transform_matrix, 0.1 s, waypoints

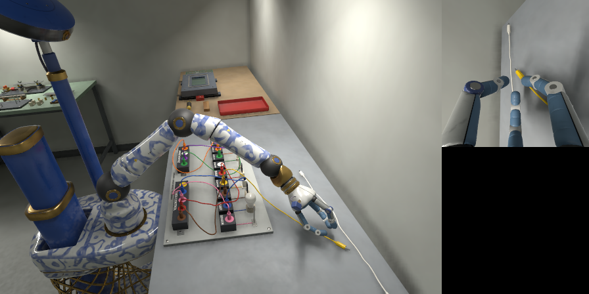R 745 -223 54, 55 -63 -54, -36 41 -84, 25, tips 0 -21 146, 18 10 147, -18 11 147. Base. Camera 413 -753 702, 4 85 -52, 99 -9 -7
matrix: -0.753 -0.360 0.551 0.745 -0.658 0.409 -0.633 -0.223 0.003 -0.839 -0.545 0.054; gripper: 0.025; thumb: 0.000 -0.021 0.146; index: 0.018 0.010 0.147; middle: -0.018 0.011 0.147
base: 0.000 0.000 0.000

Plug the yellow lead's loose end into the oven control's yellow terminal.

matrix: -0.754 -0.360 0.549 0.763 -0.657 0.413 -0.630 -0.245 0.000 -0.836 -0.548 0.050; gripper: 0.026; index: 0.019 0.012 0.146
base: 0.000 -0.001 0.001
